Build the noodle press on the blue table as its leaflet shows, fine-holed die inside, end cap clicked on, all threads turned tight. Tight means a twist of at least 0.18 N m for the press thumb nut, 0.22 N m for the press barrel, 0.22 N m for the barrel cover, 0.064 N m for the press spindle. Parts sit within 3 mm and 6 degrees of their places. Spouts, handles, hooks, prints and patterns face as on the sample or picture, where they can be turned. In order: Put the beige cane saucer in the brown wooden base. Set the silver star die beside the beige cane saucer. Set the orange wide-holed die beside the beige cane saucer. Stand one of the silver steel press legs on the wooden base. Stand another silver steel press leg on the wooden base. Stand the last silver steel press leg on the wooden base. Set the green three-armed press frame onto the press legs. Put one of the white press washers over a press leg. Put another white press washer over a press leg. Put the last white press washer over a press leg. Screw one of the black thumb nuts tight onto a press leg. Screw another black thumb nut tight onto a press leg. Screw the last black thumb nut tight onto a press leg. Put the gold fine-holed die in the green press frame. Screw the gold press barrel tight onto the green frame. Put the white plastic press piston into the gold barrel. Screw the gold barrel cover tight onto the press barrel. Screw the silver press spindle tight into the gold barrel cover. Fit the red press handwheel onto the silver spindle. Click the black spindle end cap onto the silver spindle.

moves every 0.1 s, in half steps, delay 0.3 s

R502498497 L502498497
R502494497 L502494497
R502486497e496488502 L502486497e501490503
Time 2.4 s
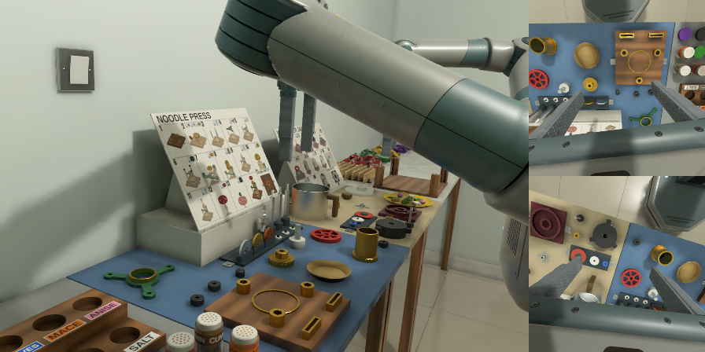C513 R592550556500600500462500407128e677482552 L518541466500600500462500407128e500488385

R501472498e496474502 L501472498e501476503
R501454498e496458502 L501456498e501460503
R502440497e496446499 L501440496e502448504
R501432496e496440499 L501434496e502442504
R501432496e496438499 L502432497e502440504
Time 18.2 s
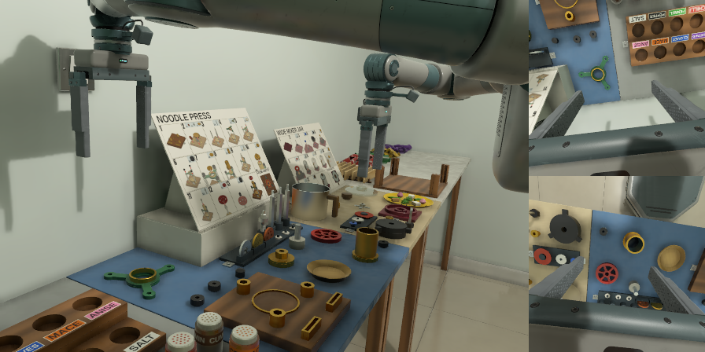C513 R573561531500600500450500413123e643499579 L433541448500600500450500413128e476477374

R445580414e384560482
R443584410e383568473
R442586407
R442586407
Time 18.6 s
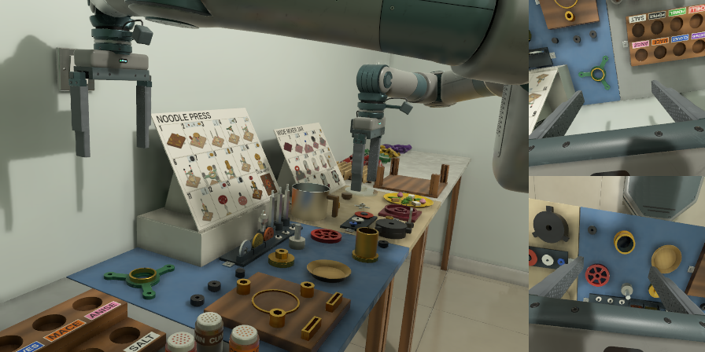C513 R567570522501600500450501413123e633505578 L433541448500600500450500413128e476477374

R440586406
R440586406501498503500
R441586409
R444582411
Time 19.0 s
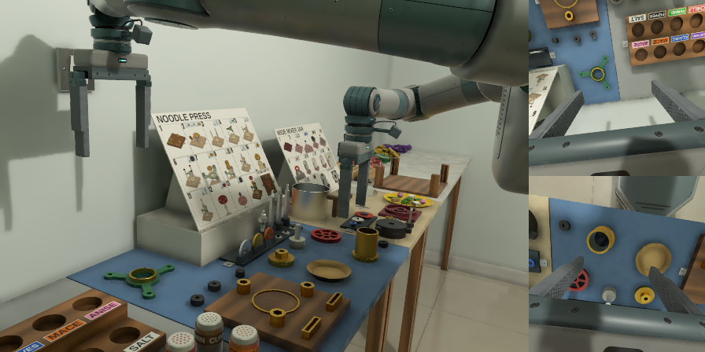C513 R558584508501600500450501413123e615516573 L433540448500600500450500413128e476477374

R447576418
R458562433
R469544453
R483526472e476516479
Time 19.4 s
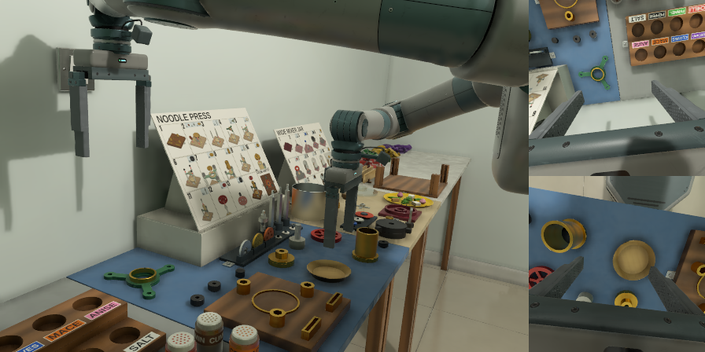C513 R550595496501600501451501413123e599528564 L433541448500600500450500413128e476477374

hold
hold
hold
hold
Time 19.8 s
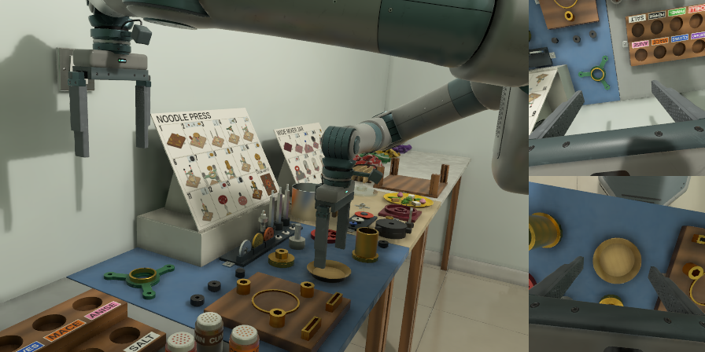C513 R544604487500600501451501413123e591535557 L433541448500600500450500413128e476477374

hold
hold
R503498499
R503498502
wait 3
R501498498
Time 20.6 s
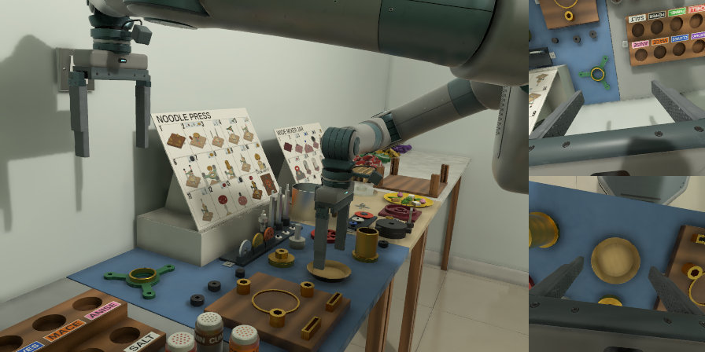C513 R544605487500600500451500413123e591535557 L433541448500600500450500413128e476477373

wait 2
R501502498
R503508499
R503520499498500499500
R504530501
R503538502
R503540502
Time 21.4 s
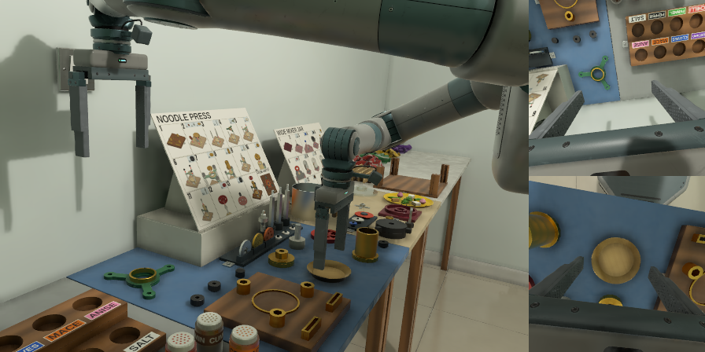C513 R544605487500600500451500413123e591535557 L433541448500600500450500413128e476477374

R503534499
R503524499
R503514499
hold
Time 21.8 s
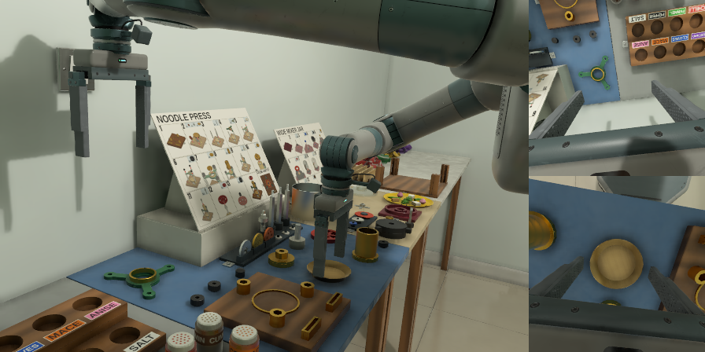C513 R544610487501600500451500413123e593538556 L433541448500600500450500413128e476477374

hold
R501500498500500500476
hold
R501498498
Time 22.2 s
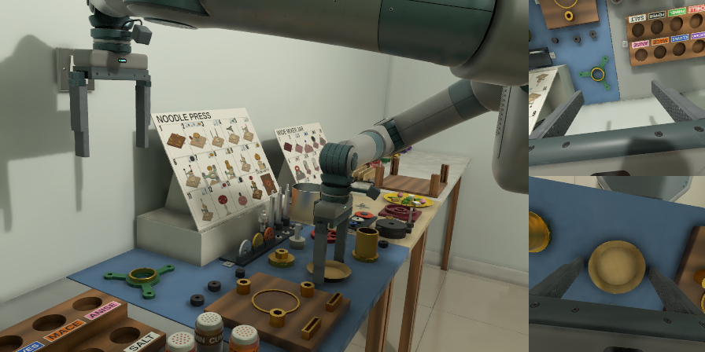C513 R544613487501600500451500413123e593539556 L433541448500600500450500413128e476477374

hold
hold
R501498498502500501495
hold
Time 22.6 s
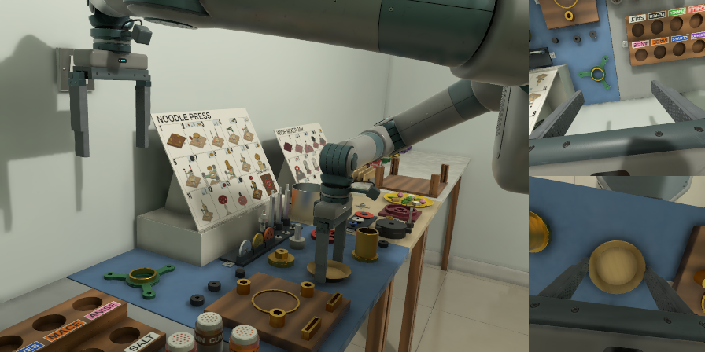C513 R544614487501600500451500413103e593539556 L433541448500600500450500413128e476477374

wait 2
R501480498
R498464496
R480448477
R461442454e436480476
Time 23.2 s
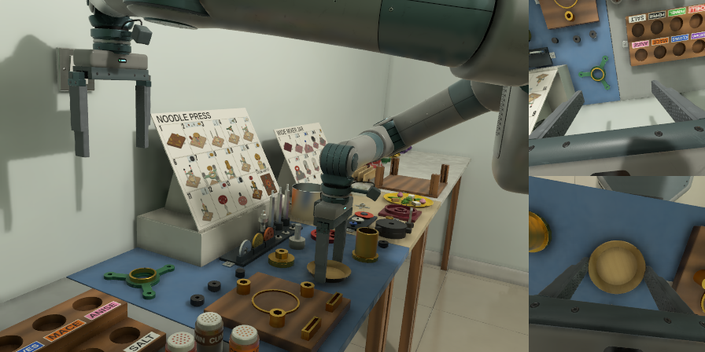C513 R544614487500600500451500413103e593539555 L433541448500600500450500413128e476477374

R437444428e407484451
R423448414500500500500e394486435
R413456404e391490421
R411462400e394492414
